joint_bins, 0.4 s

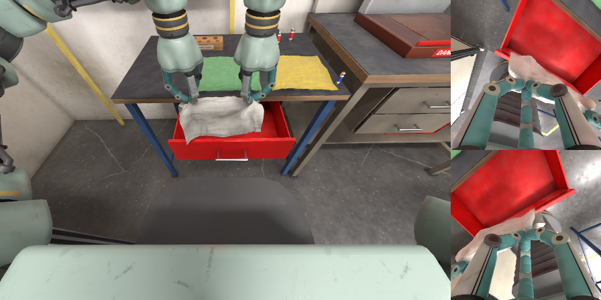R joints 133 18 -117 101 -79 89 11, 450 -82 926, 2 0 -100, -87 -50 -2, 0, tips 0 -8 144, 10 4 143, -5 2 144. L joints 112 28 -88 103 -108 117 8, 449 80 927, 2 -1 -100, 87 -50 2, 1, tips 0 8 145, 11 -5 145, -5 -2 144. Torso joints 163. Base. Head 0 55. Camera 97 -17 1189, 57 1 -82, 0 -100 -1

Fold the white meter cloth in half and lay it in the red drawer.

136 135 135 164 134 114 159 0 128 128 128 128 128 128 128 128 128 125 133 143 164 134 128 161 0 128 128 128 128 128 128 128 128 128 128 128 128 128 128 128
